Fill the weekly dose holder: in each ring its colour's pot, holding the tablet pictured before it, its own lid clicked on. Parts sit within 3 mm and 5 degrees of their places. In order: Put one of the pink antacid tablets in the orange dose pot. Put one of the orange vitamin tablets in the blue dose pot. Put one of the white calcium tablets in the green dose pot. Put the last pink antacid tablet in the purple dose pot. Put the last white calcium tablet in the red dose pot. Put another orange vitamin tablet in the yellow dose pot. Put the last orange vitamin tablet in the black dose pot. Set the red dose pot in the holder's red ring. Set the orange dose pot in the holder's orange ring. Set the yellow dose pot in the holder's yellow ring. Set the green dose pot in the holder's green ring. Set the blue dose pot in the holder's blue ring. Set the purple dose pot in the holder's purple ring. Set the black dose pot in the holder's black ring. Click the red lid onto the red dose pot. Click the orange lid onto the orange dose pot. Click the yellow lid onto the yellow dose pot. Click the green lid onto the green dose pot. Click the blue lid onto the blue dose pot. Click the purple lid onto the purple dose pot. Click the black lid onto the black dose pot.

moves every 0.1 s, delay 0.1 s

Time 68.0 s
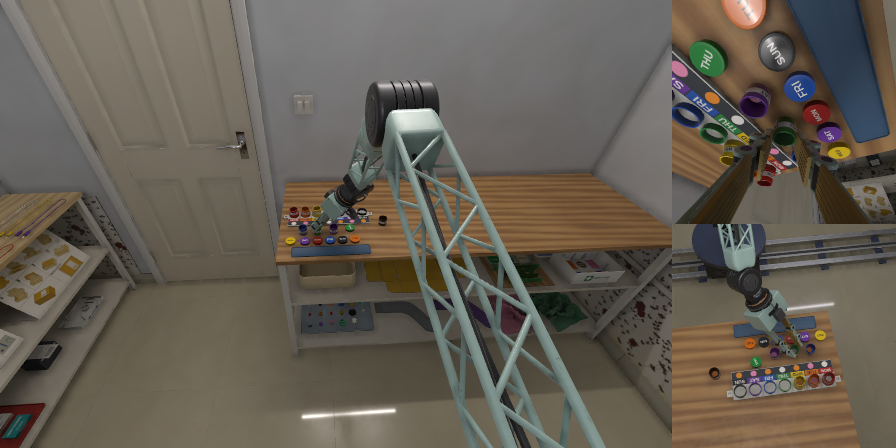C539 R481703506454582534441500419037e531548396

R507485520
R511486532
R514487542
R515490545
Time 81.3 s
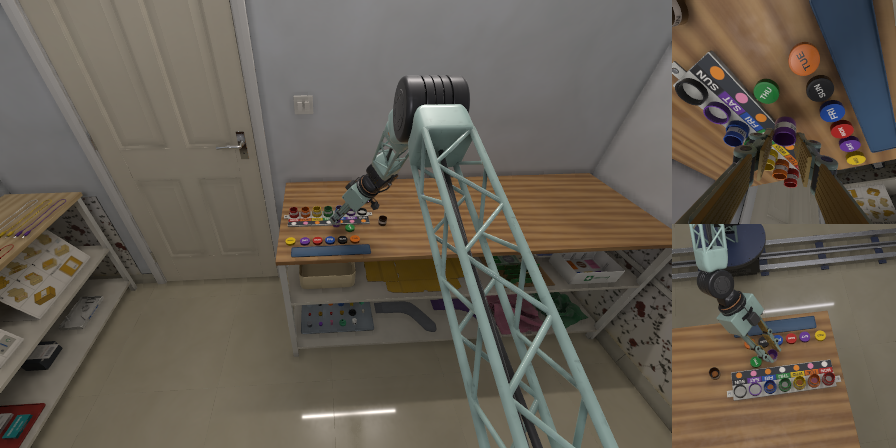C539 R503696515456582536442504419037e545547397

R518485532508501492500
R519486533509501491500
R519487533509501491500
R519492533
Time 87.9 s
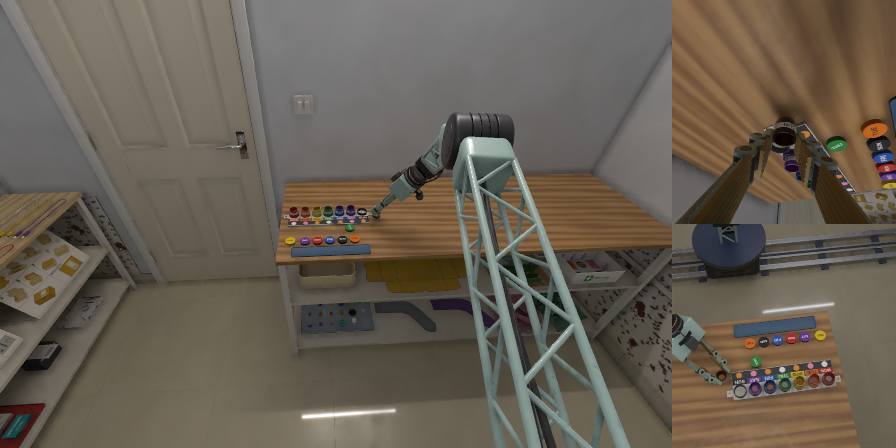C539 R544696531454583532441499419037e571567402

R467493527
R474500522
R485506513
R495508505
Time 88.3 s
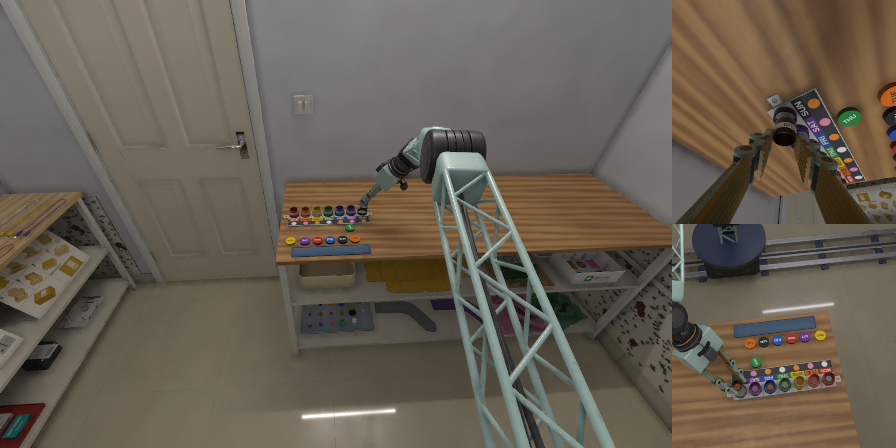C539 R533695540455583532441499419037e564577405

R500506501
R500502500
hold
hold
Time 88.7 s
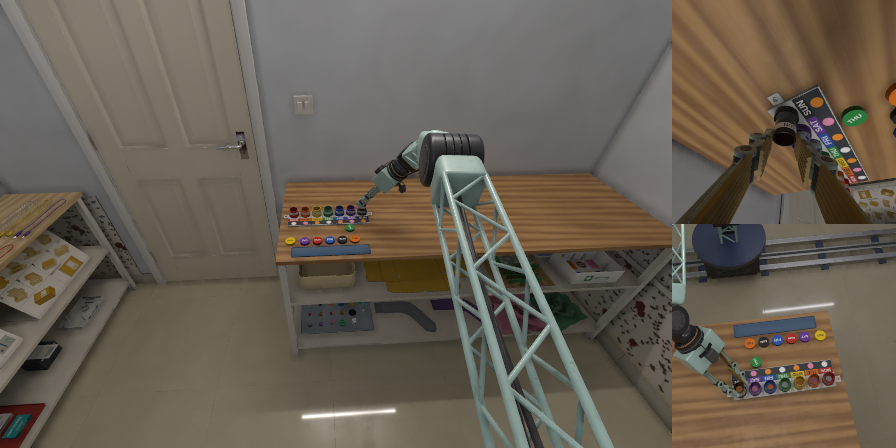C539 R532697541454582534441500419037e564578405

R500505500
R500509500
R500512500
R500510500
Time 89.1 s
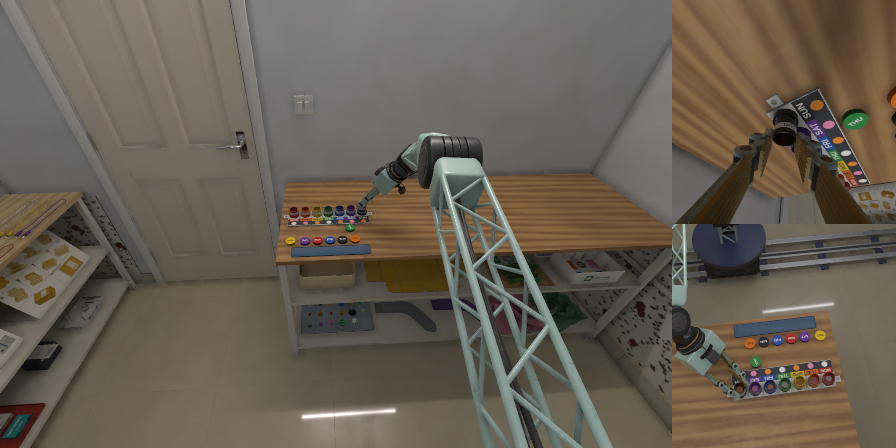C539 R532700540454582534441500419037e564580405

R500508500
R500506499500500500510
R500502500500500500509
R500500500
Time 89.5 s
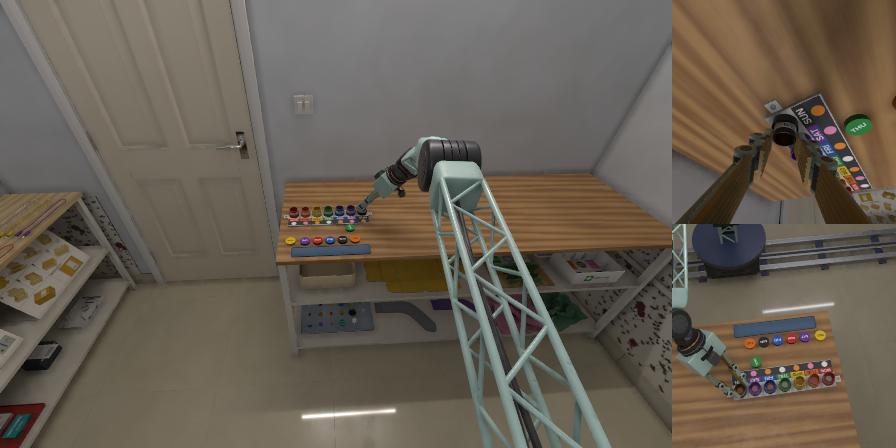C539 R532702541453582534441500419037e564582406

hold
R500499500
R500494500
R500488500
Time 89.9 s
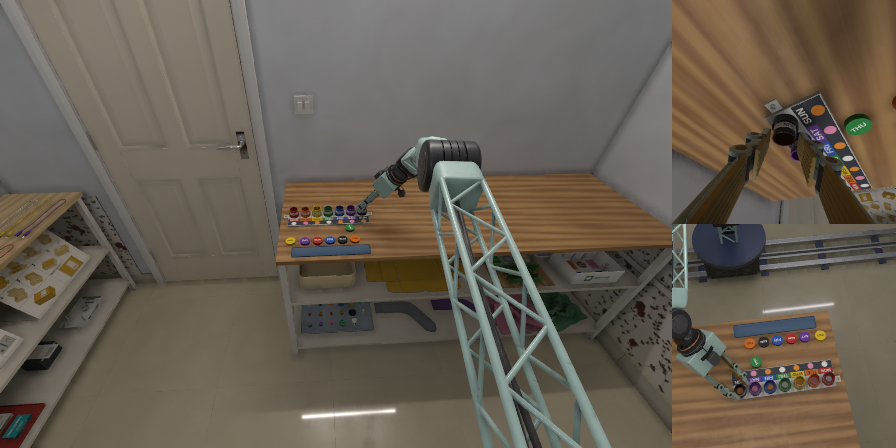C539 R532702540453582534441500419046e564581406

R499480499
R496476496500500500504
R487479488500499499500
R480487480502495498500
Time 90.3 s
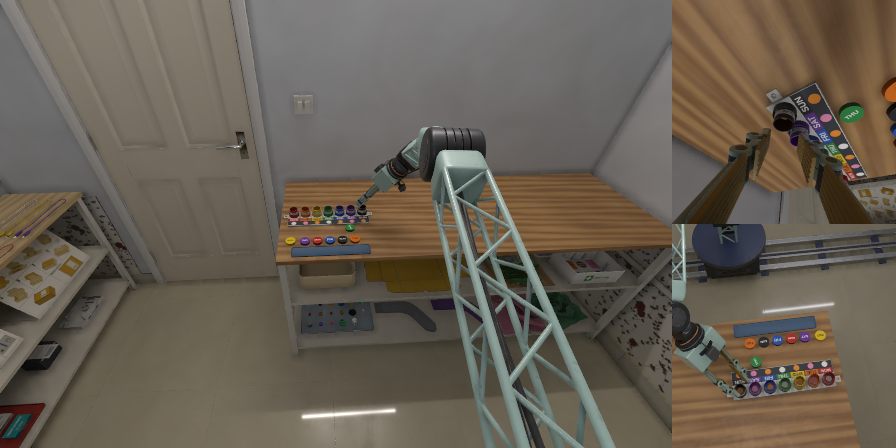C539 R530693538453582535441501419047e563571404

R479496481508485493500
R485499485513475489500
R488501488515471487500
R488502488516470487500
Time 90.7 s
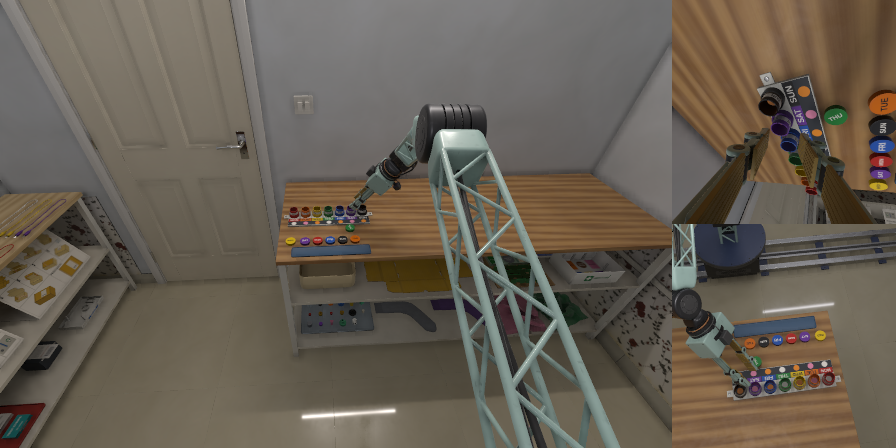C539 R523692531454582535471523407050e558560401

R485501487516470487500
R484502485515471488500
R484503484515472488500
R484504484515472488500
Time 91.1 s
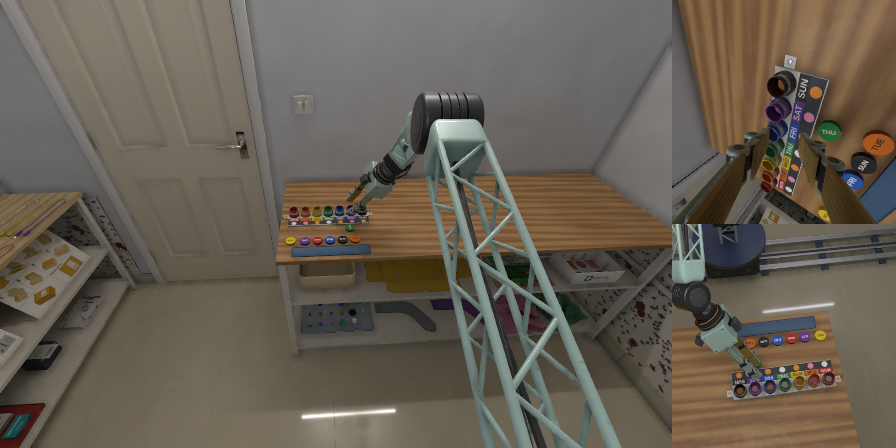C539 R516693525454581535518548414050e554554400

R483504484515472488500
R481504482515472487500
R481506482514473487500
R481505482514473488500
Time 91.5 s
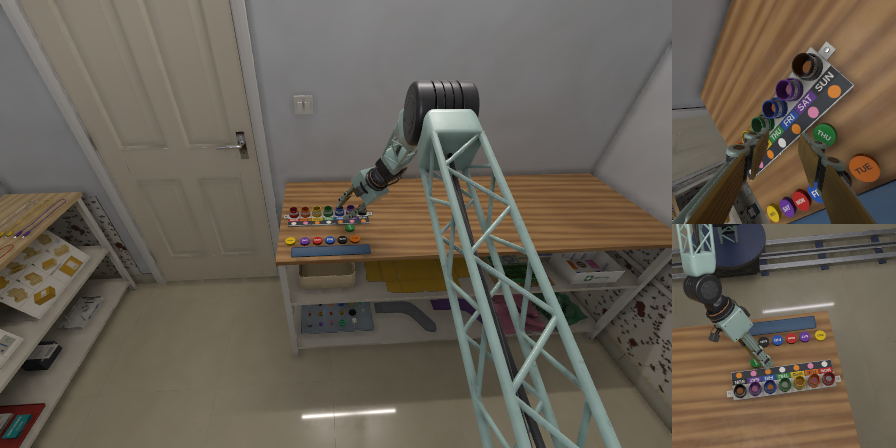C539 R509694518455582536555557439050e550550398

R482505482514473488500
R481505482514473488500
R482505482514473488500
R484505484514474488500
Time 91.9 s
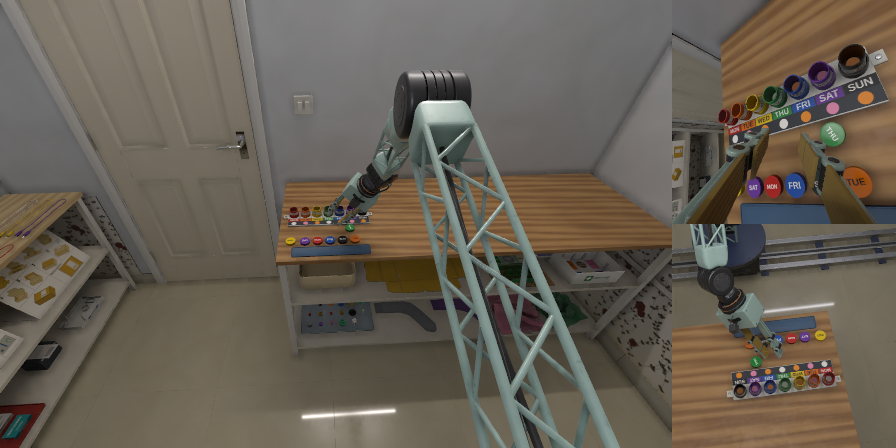C539 R500697510455582536584552486050e543544396

R484504485514474489500
R484504486514473488500
R486505486514472488500
R486504486514472488500
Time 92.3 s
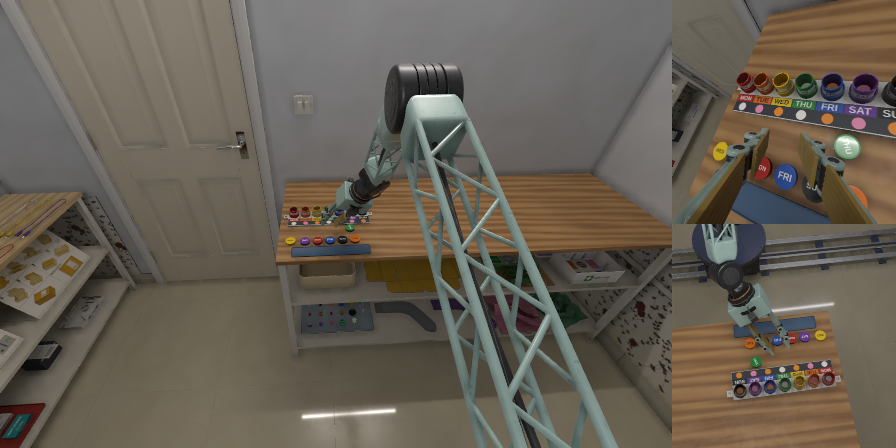C539 R494699503455582536588534532050e539541395

R487504487515473487500
R487504488514473487500
R487504488513475489500
R487505487511479491500
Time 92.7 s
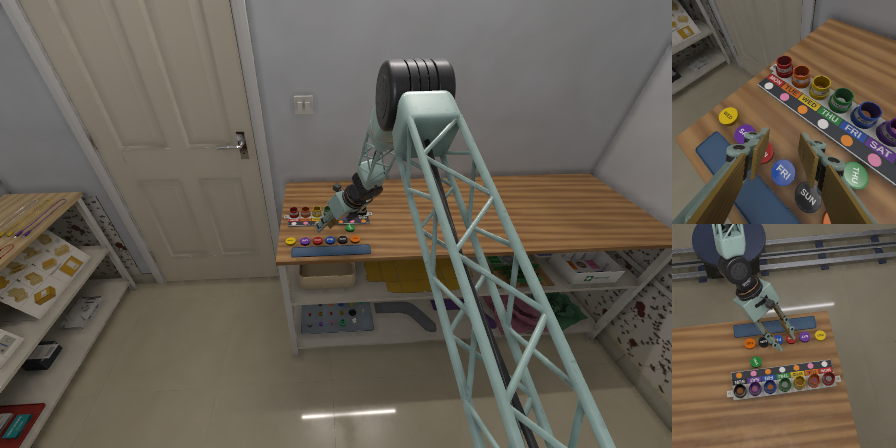C539 R488701498456582536571507570050e534540393

R484505484506488495500
R483506484502496498500
R489508488
R495506494
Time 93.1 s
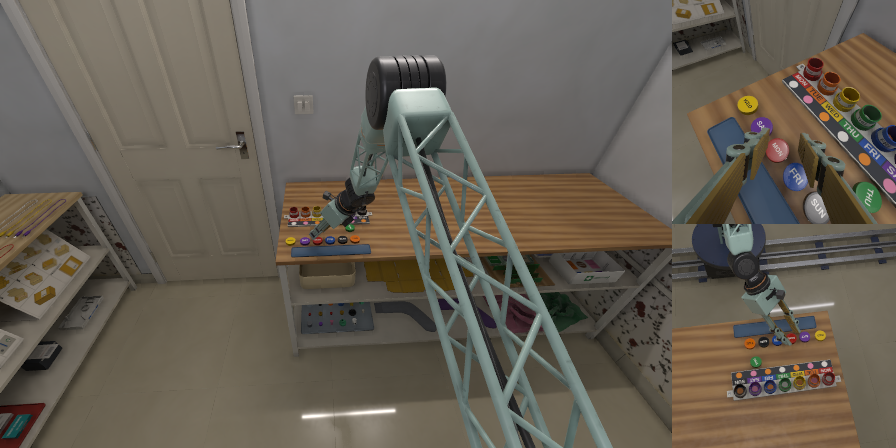C539 R482703492456582537563499577050e530538392

hold
R499501500
hold
hold
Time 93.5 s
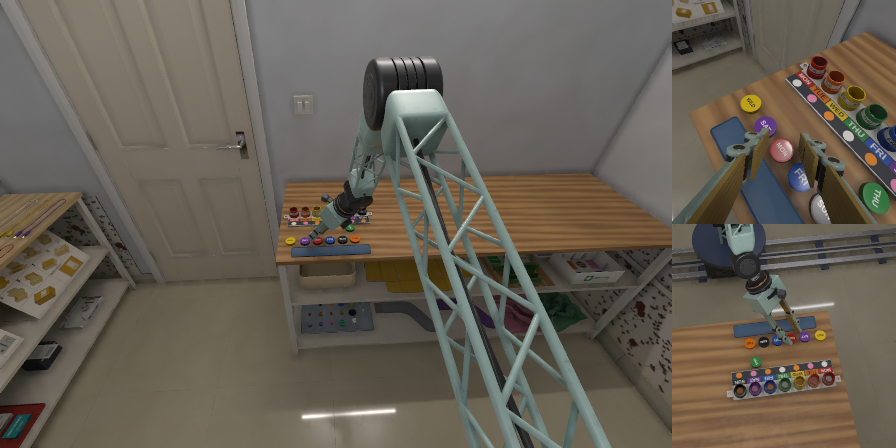C539 R481704491456582537563500577050e529539392

R500504500
R500508500
R500512500
R500511500
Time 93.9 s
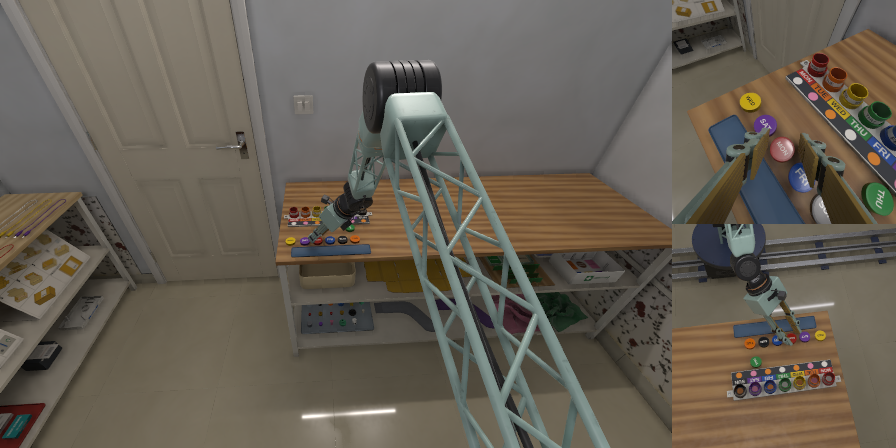C539 R481707491456582536563500578050e529540393

R500508500
R500505500
hold
hold
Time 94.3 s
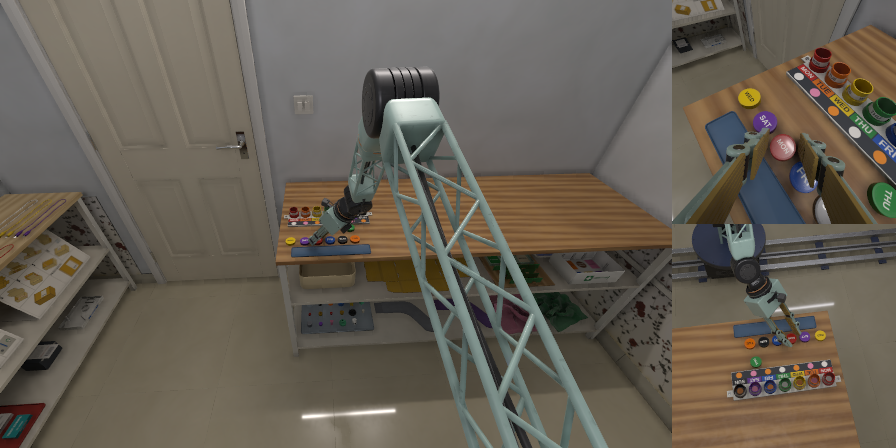C539 R481710491455582536563500578050e529543394

hold
R500500500500500500482
hold
hold
hold
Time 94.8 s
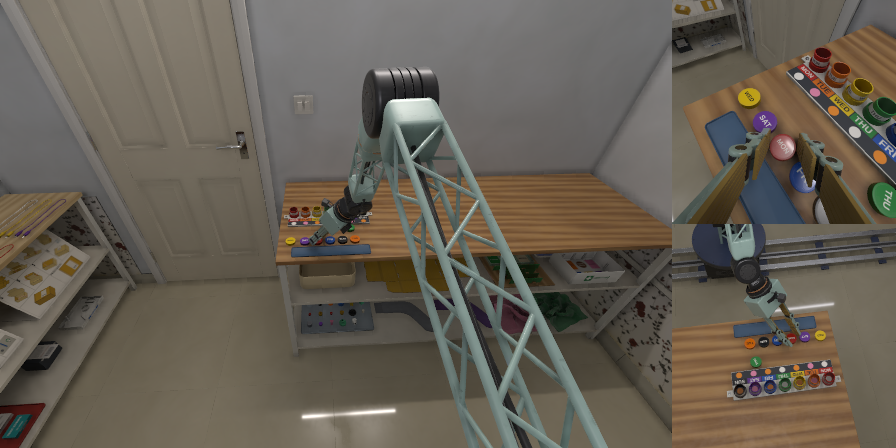C539 R481710492455582536563500578042e529543394

hold
hold
R500497500
R499492501
R496486506
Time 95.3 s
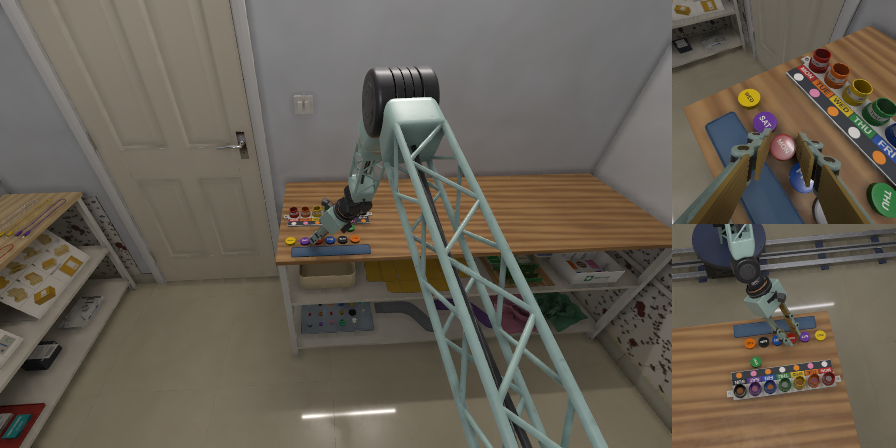C539 R481708492455582537563500577042e529542394

R490481514
R483480525
R477481534500499500500
R474485539500498500500
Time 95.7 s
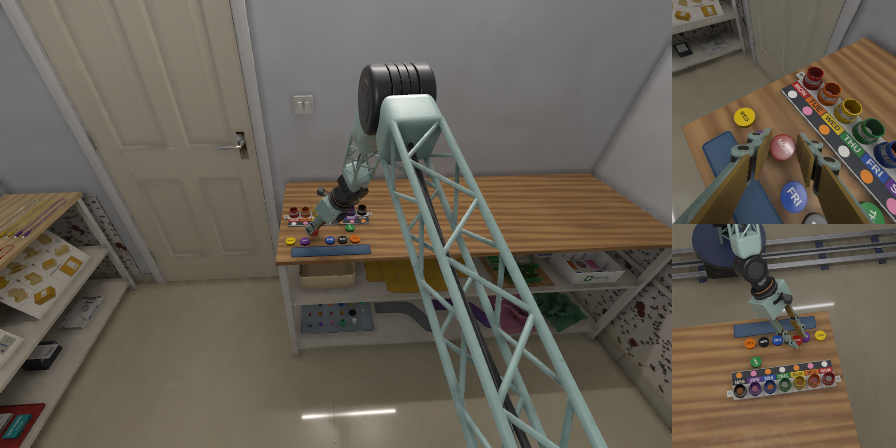C539 R474700502456583535562501578042e526543394

R473487542
R471488543502499501500
R470490542503499502500
R471492541503499502500
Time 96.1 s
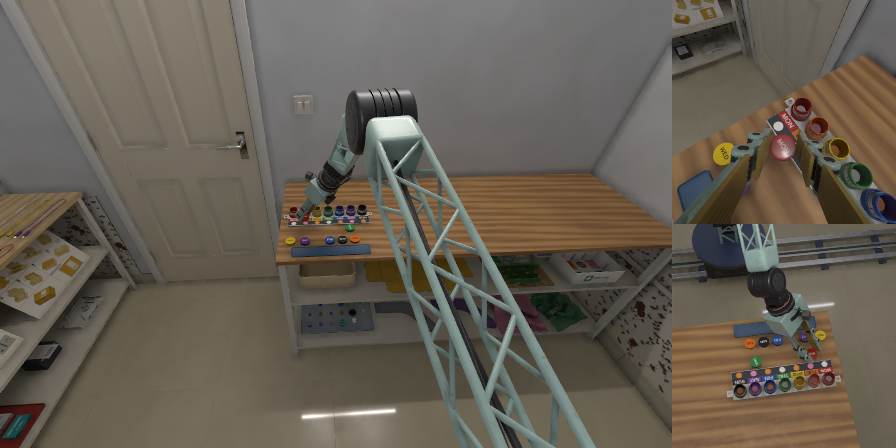C539 R463695519456584532560501580042e520557397

R473494539
R476498533
R480503526504500503500
R486506518
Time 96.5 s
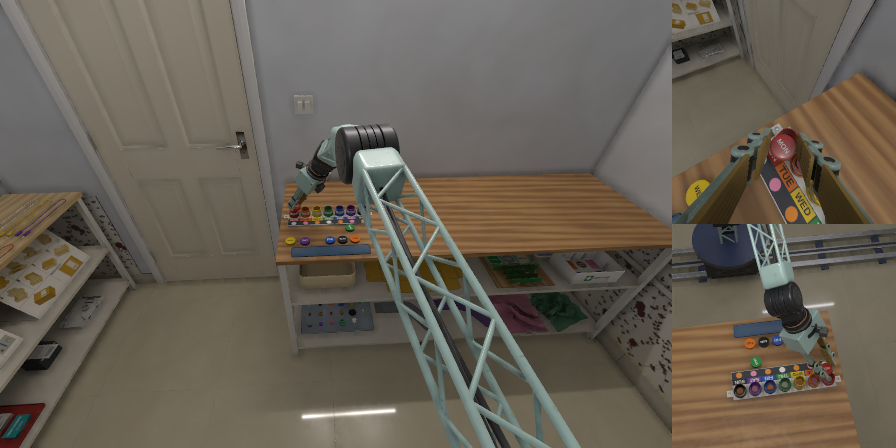C539 R454693532455584532559501581042e517572400

R493508510
R498506504
R500503501
R500502499500500500500
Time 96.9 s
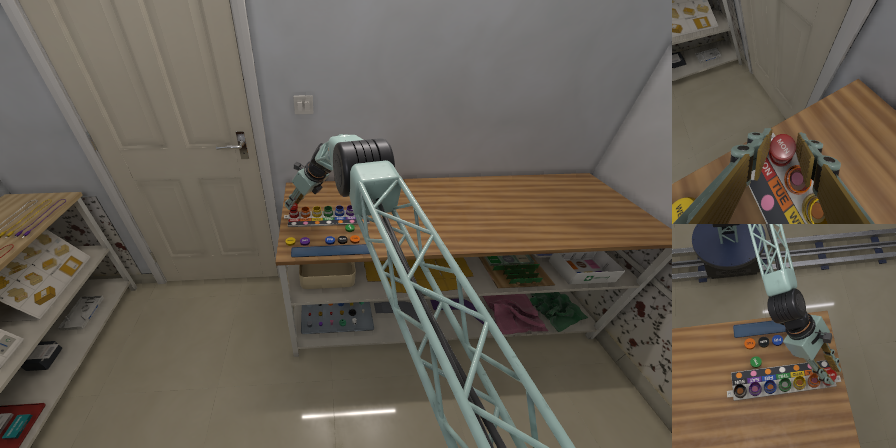C539 R451696536453582534559500581042e515580402

hold
hold
R501501499503500504500
R503502497506500508500
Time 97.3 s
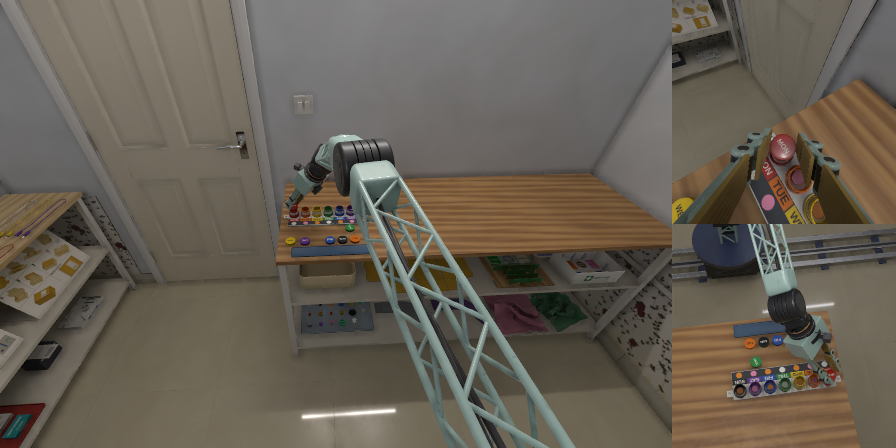C539 R451696536452581535559500581042e516579401

R506502496507500510500
R505503497504499507500
R502505499501499503500
R499503500499500500500
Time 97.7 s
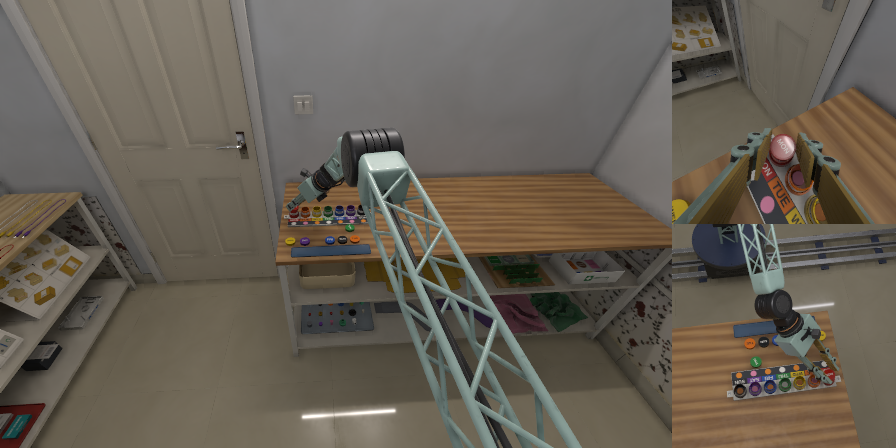C539 R453698535444573540559500581042e520575402

R498501501499500498500
R498501502497500495500
R497502502495500493500
R497503501495500493500
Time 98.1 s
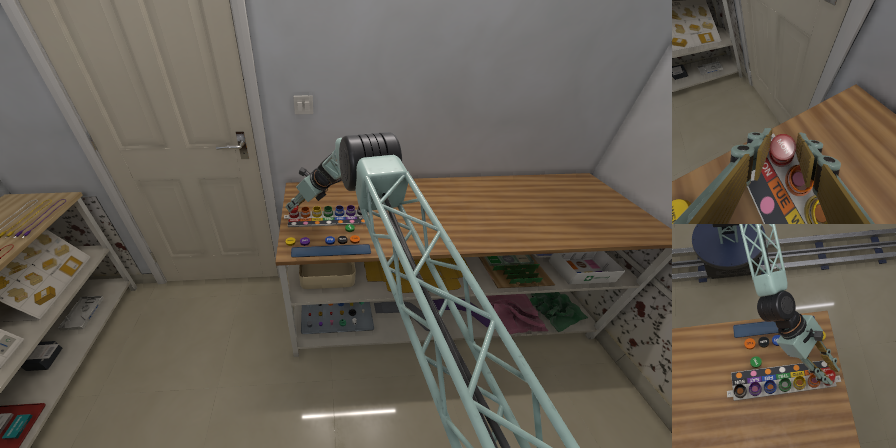C539 R452698535449578537559500581042e518579402

R498504501496501494500
R499508501498501496500
R500513500
R500516500
